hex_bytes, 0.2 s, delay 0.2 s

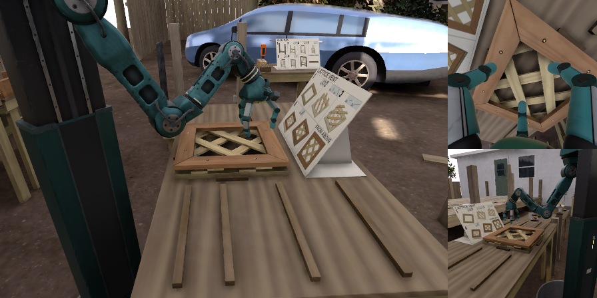R 96 341 855, 3 100 1, -100 3 -5, 100, tips 0 -58 152, 50 29 153, -51 30 152. Base. Camera 1321, -1 45 90, 100 1 0

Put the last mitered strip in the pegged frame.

80080080080080080051C800800800800800800800800800800800800
